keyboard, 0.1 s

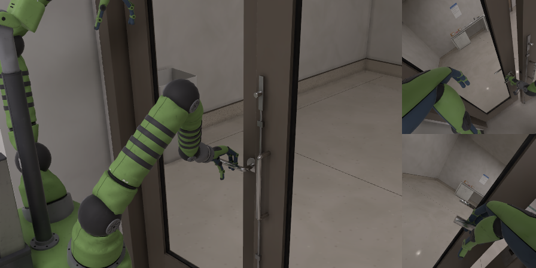R 71 895 1658, 31 91 27, 70 -41 59, 40, tips 15 11 147, 23 67 143, 5 65 142. L -311 317 1682, 0 100 0, -77 0 -64, 118, tips 15 27 141, 23 -110 144, 6 -110 144. Camera 1891, -1 40 91, 100 3 0

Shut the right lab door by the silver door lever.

R> a8 s6 z3 index 0 1 0 middle 0 2 0
